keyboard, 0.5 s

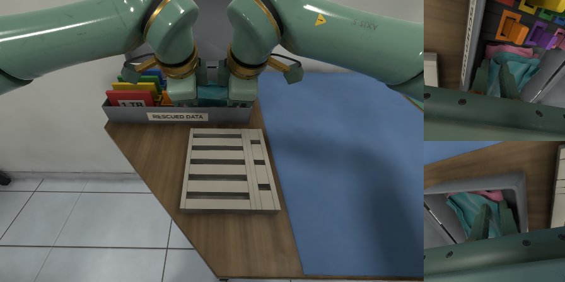R 48 255 351, -8 91 40, -3 40 -92, 18. L -46 254 351, 8 91 40, -5 -40 92, 18. Base. Head 0 49. Camera 295, 0 75 66, 100 0 0

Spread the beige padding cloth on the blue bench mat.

R> d2 r27 s12 z3 L> a3 r27 s13 z3
